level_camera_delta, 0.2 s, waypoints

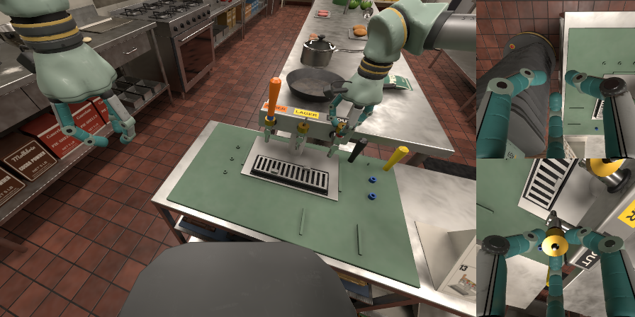R 298 344 430, 0 100 0, 35 0 94, 28, tips 0 -23 146, 19 10 145, -19 11 145. L -229 235 271, 0 100 0, -17 0 98, 28, tips 0 22 147, 19 -11 146, -19 -11 146. Base. Head 0 48. Camera 1381, 0 75 67, 100 0 0

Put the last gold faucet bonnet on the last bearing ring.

R500515500500500500486t500508497i489494495m510493495 L500500500500500500499t500500500i499500500m500500500
